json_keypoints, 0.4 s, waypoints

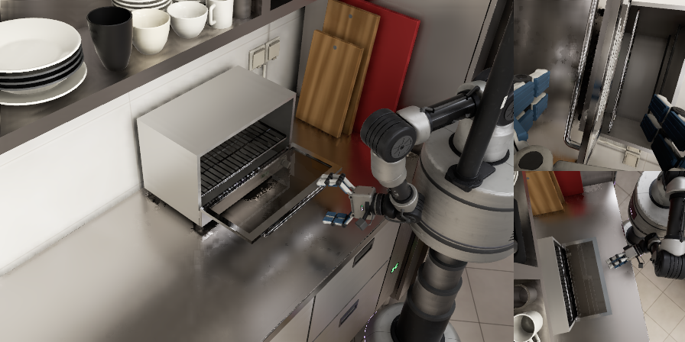R 291 311 115, 86 42 -29, 29 5 95, 120. Camera -501 1293 1259, 57 -51 -64, -64 -77 4
{"arm": {"points": [187.3, 260.6, 149.1, 270.1, 307.7, 48.0, 311.1, 314.4, 181.4]}}

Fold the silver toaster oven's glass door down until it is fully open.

{"done": true}
